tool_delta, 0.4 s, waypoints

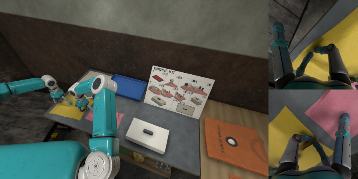R -346 774 522, 0 100 0, -35 0 -94, 4, tips 0 -11 118, 86 0 117, 0 7 116, -84 0 118. L -550 773 595, -1 100 1, 35 -1 94, 6, tips 0 10 116, 90 0 114, 0 -9 115, -90 0 114. Base. Camera 782, 2 72 69, 100 -3 0

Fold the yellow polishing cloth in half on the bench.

R500500500500500500532t500483505i506500495m500517507r489500491 L500500500500500500528t500514507i506500494m500485508r495500495 B500500500
